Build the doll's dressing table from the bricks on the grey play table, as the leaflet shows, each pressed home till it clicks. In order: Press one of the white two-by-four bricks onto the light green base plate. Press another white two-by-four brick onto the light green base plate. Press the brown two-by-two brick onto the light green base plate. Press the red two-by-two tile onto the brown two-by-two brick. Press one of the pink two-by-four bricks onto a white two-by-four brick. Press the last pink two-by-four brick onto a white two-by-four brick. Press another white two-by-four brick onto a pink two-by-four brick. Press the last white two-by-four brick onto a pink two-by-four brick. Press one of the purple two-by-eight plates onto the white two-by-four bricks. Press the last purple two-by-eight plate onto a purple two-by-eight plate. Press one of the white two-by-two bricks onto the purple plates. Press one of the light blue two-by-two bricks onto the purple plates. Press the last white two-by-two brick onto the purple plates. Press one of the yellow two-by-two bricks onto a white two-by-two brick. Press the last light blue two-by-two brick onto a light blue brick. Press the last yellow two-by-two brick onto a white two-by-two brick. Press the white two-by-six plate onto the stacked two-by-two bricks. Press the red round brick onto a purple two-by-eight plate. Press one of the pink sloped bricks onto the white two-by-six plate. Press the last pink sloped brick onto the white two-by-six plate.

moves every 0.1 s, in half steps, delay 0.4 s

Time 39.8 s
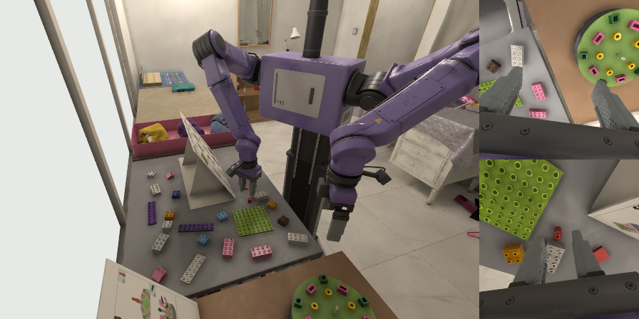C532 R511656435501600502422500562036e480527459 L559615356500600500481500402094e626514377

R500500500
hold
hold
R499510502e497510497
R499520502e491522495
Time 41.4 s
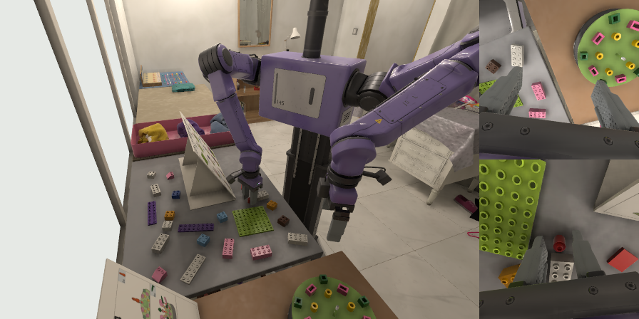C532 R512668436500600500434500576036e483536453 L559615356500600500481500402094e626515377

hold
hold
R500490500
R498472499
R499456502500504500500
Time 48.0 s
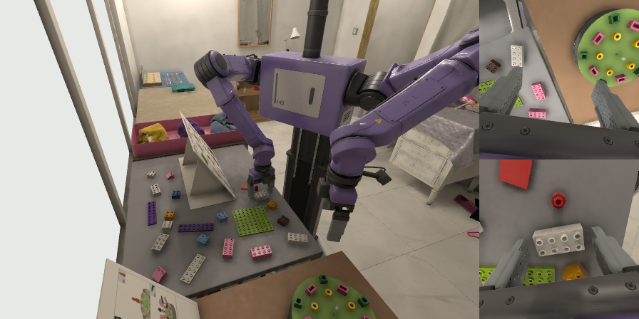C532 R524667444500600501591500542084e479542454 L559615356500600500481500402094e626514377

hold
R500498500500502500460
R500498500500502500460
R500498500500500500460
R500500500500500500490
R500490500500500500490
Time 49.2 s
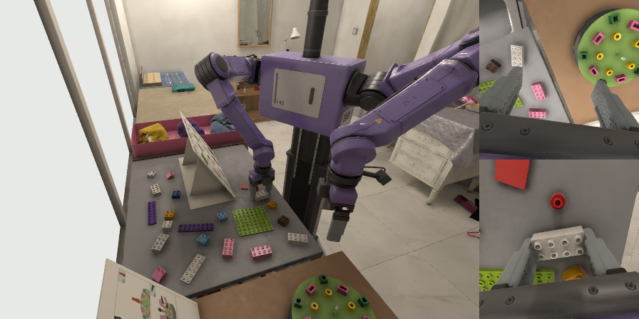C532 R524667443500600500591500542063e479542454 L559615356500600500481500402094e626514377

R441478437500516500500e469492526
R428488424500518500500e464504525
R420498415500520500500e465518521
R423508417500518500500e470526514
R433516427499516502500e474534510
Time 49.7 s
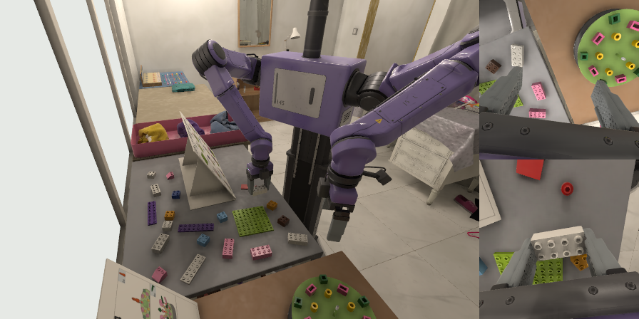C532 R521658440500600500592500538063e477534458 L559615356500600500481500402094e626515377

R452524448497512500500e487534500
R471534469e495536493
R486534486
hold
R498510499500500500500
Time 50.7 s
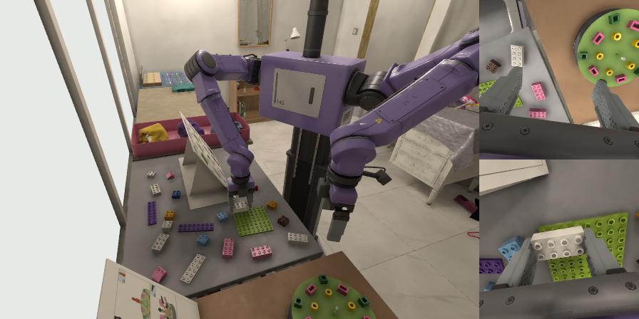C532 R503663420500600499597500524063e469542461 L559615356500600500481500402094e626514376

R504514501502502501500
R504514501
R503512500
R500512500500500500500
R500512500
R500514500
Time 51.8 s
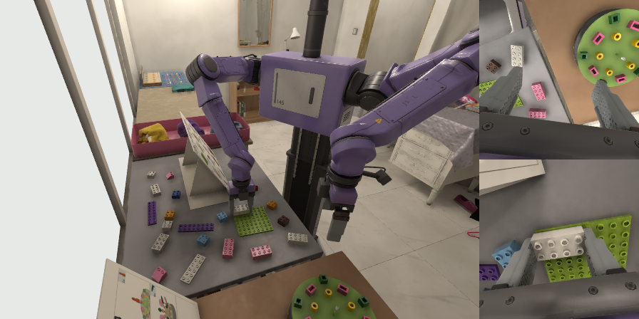C532 R503666420500600501597500523063e471545459 L559615356500600500481500402094e626514376

hold
hold
R500512500
R500504500
R500502500
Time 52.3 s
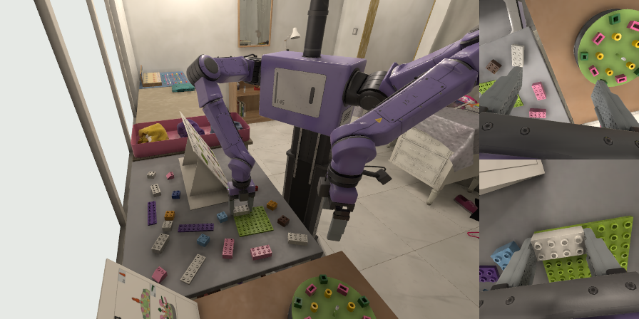C532 R503667420500600500597500523063e471545459 L559615356500600500481500402094e626514376

hold
hold
hold
R502502501500500500510
hold
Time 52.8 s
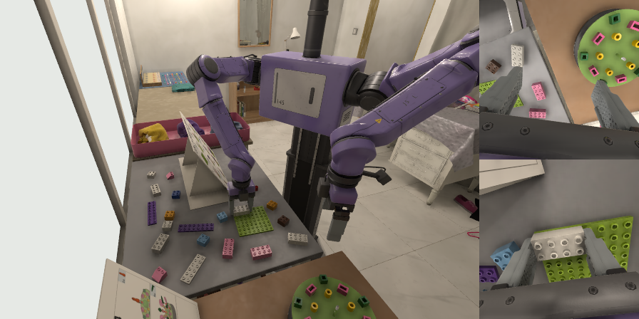C532 R503667420500600500597500523063e471545459 L559615356500600500481500402094e626514376

hold
hold
R500484500
R498460499e487476516
R498424499500504500500
R499388502500512500500
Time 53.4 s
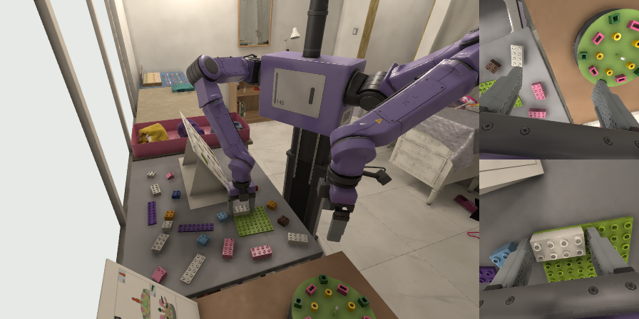C532 R504668420500600500597500523073e471545458 L559615356500600500481500402094e626514376

R499360502500520500511e489398548
R500342500500526500500e491392559
R494336498500528500500e491398568
R483336492500530500500e493408572
R464352481501532498500e491428568
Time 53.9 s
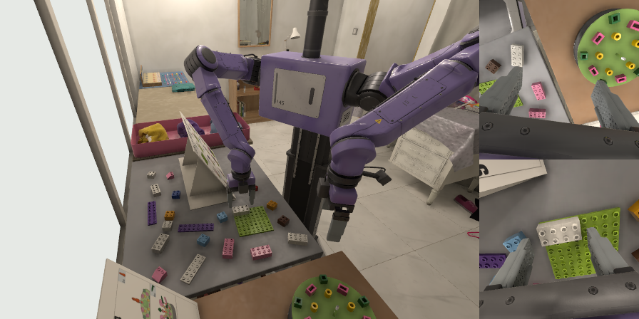C532 R503655420500600500598500520073e470539462 L559615356500600500481500402094e626515377

R441378465501532498500e490452556
R414412451501532498500e485482537
R387444439501534498500e482506519
R368470444500536500500e476522511
R352488460500538500500e470528514
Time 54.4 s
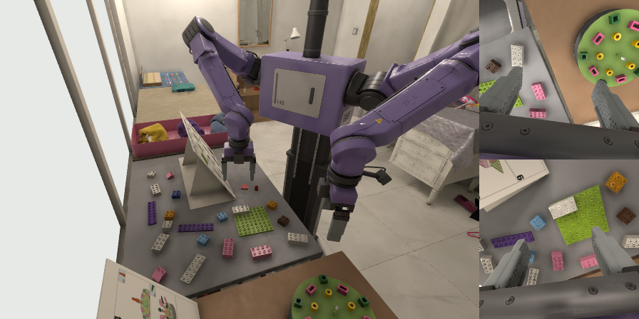C532 R500624418499600500600501500084e468519474 L559615356500600500481500402094e626514376

R347498492500538500500e465524528
R345498526500540500500e461516548
R348500560499540502500e459508570
R355500586499540502500e459504585
R363500600499540502500e462502595
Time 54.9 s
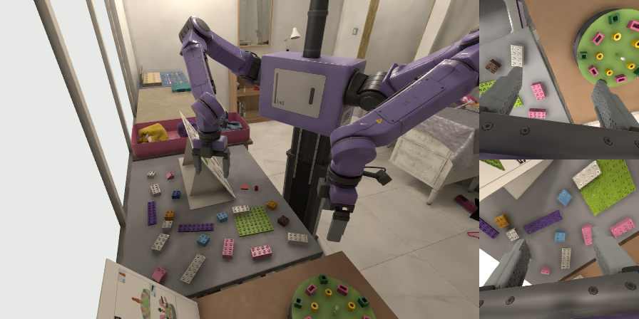C532 R477615408500600500597500477084e464519480 L559615356500600500481500402094e626514377

R367500606502542501500e466504596
R369500610502542501500
R371502612502540501500
R373510608500538500500
R377522604500538500500e480528572
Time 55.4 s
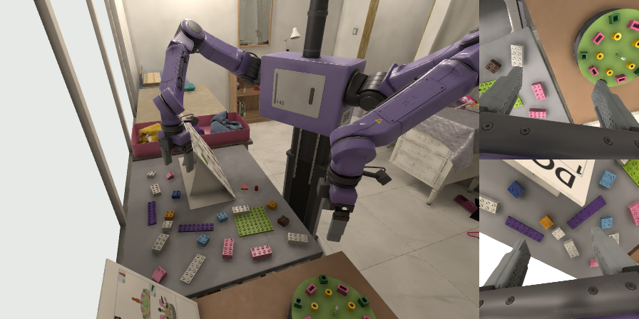C532 R448615421500600499587500451084e456521493 L559615356500600500481500402094e626515377

R389544593500536500500e480538550
R409572578502532501500e479546529
R432602558502530501500e479552504
R457628537502530501500e479560478
R475646521500530500500e480568461
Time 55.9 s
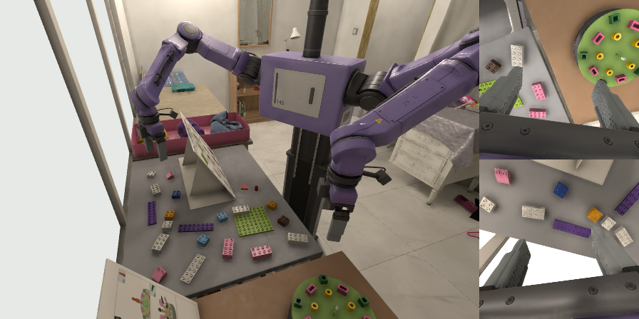C532 R423617442500600499571499429084e451523511 L559615356500600500481500402094e626514376

R488656508499528502500e483574448
R496646502499524502500e486578445
R501624498499518502500e491570454
R503588497
R503552497
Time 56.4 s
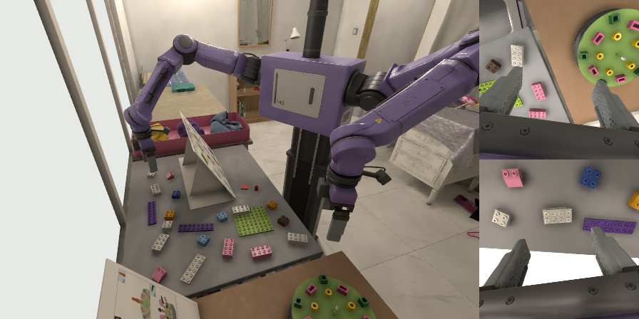C532 R411639452501600500554500416084e447534512 L559615356500600500481500402094e626515377

R503522497
hold
hold
hold
hold
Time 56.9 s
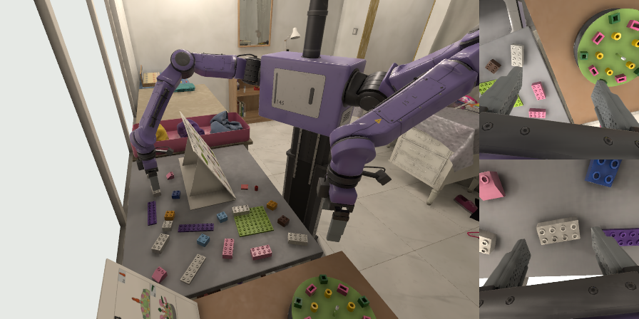C532 R411659452500600500546500411084e445546503 L559615356500600500481500402094e626514377

R500510500
R499520502
R499534502
R499544502
R499544502
R499540502
hold
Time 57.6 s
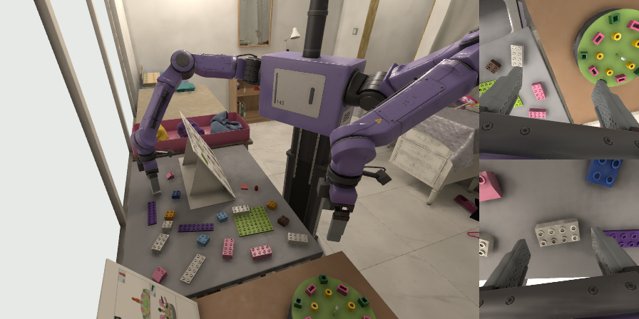C532 R411660452500600500546500411084e445547503 L559615356500600500481500402094e626514377

R500512500
hold
hold
hold
R500500500
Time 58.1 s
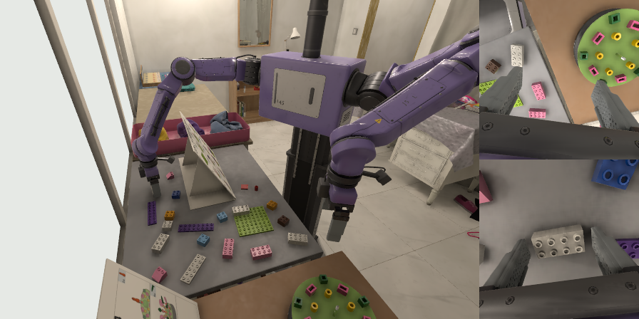C532 R410668452500600500546500411084e445553500 L559615356500600500481500402094e626514377

R500500500500500500460
R500500500500500500460
R500500500500500500460
R500500500500500500490
R500486500500500500490
R500460500500500500490
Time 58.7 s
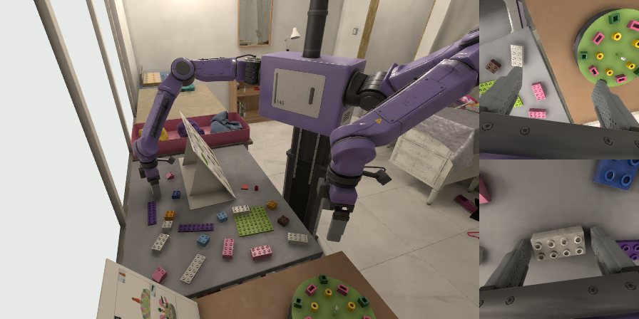C532 R410669452500600500546500411066e445553500 L559615356500600500481500402094e626514376

R500420500500496500500
R500382500500488500500e501426547
R502352501500480500500e505414561
R502334501501474498500e510414567
R508330496501472498500e515418561
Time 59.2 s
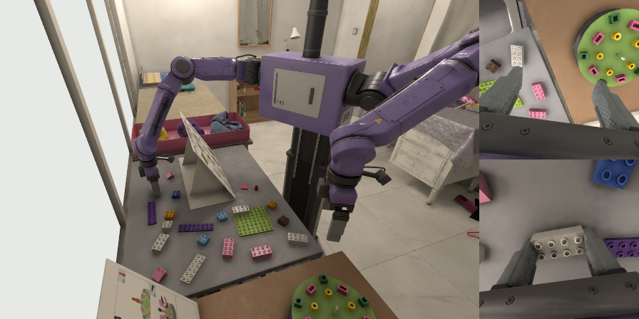C532 R410666452500600499546500411063e445552500 L559615356500600500481500402094e626514376

R520334485501470498500e519424549
R541354469501470498500e523432529
R566378448501468498500e523440506
R589410428503466500500e522450479
R610442409502464501500e521460452
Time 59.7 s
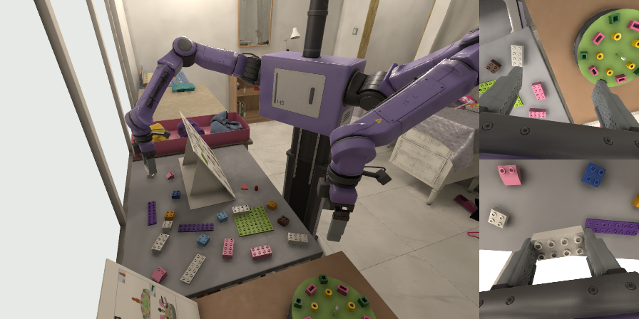C532 R411636452500600499558499418063e446536511 L559615356500600500481500402094e626514376

R624470397500464500500e520470431
R632488391500462500500e521478417
R636496389500462500500e524484406
R638500388498460499500e529492400
R639500389498460499500e533498398
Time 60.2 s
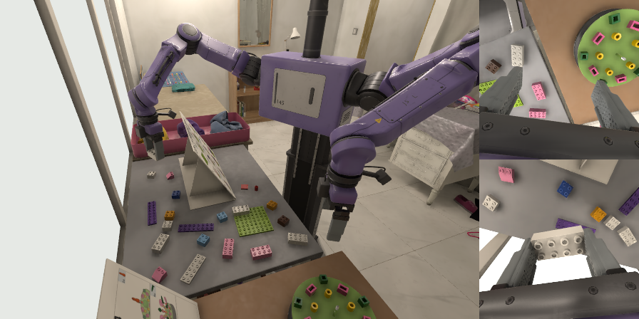C532 R425616440500600500575500433063e450524512 L559615356500600500481500402094e626514377

R642500391498458499500e539502398
R646500397498458499500e545504400
R652500407498460499500e551504405
R658500422498460499500e555502413
R666500439500460500500e559500421
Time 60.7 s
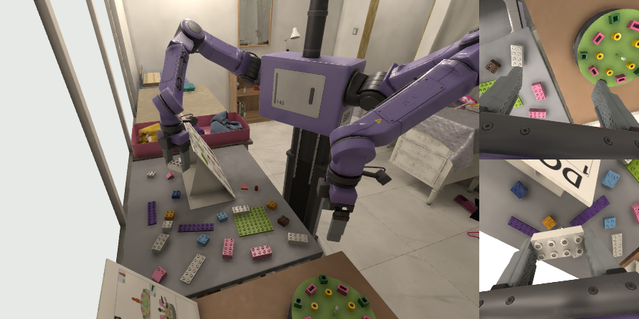C532 R452615418500600500590500455063e456521494 L559615356500600500481500402094e626514377

R666508454500462500500e559502427
R662522469500464500500
R641548478498466499500
R615580485498468499500
R580614490500470497500e532566438
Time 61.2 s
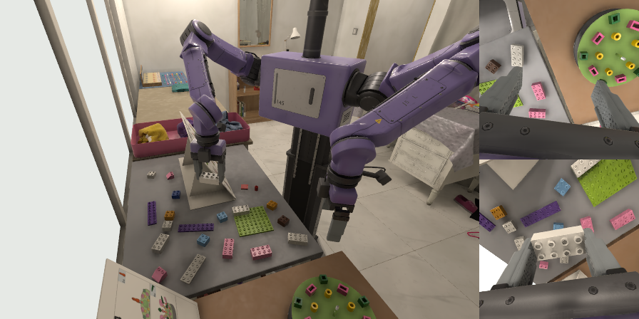C532 R482615401499600500598501482063e466521475 L559615356500600500481500402094e626514377

R549644493500470497500e519592441
R525662497498470499500e510608449
R508670499498470499500
R502656501497476500500
R499632502499482502500
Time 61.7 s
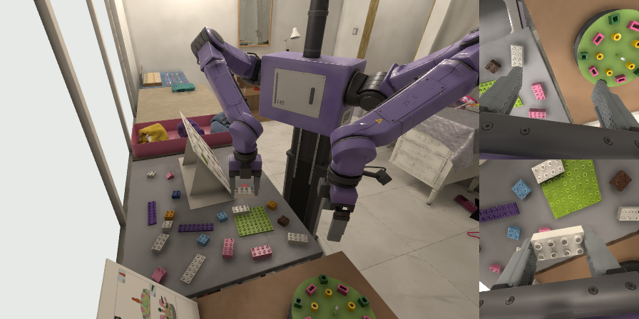C532 R507628397500600500600500505063e476526462 L559615356500600500481500402094e626514377

R497594500
R497554500
hold
hold
hold
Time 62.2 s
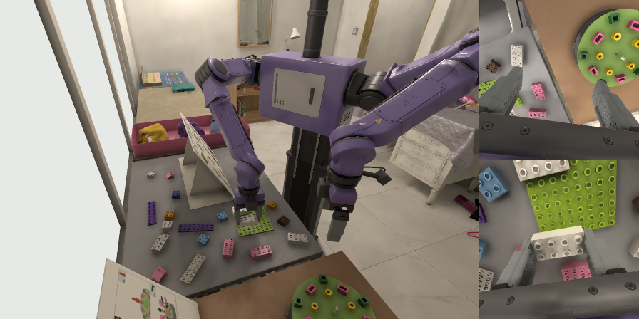C532 R510658397500600500598500522063e479546453 L559615356500600500481500402094e626514377

hold
R499508502500498500500
R499514502
R500516500
R498514499
R498512499e495514503
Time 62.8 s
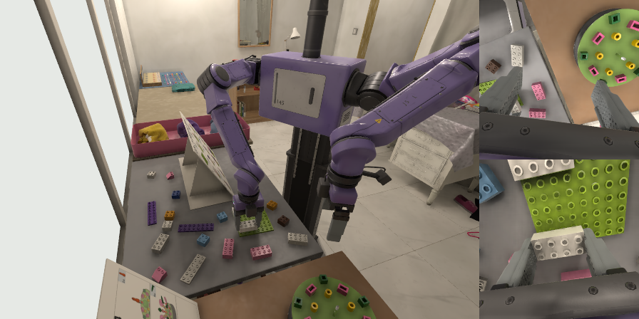C532 R509663397500600500597500523063e481551452 L559615356500600500481500402094e626514377

R498512499e495516503
R500512500e497514500
R500512500
R500516500
R500520500
